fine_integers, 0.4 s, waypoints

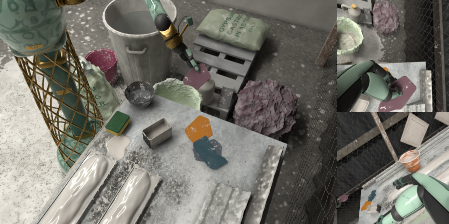R 407 -96 1210, -22 91 -35, 95 13 -27, 81, tips 13 -10 103, 18 89 104, 3 90 105. L 396 534 1048, 94 22 -27, 33 -34 88, 0, tips 13 -31 105, 18 -42 105, 3 -42 103. Camera 1077 211 1789, -58 18 -80, 32 95 -2
40667,-9610,120963,-14438,-13673,-6890,8060,1260,-1032,10331,1784,8896,10429,338,8961,10529,39642,53362,104814,16503,13725,14585,0,1285,-3112,10460,1815,-4204,10546,348,-4159,10250

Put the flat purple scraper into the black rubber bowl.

40645,-9632,120998,-14431,-13672,-6903,8060,1258,-1031,10331,1784,8895,10429,337,8960,10529,33131,43866,98511,21943,10612,13775,0,1613,-4649,9912,1654,-3387,10200,395,-3625,9927
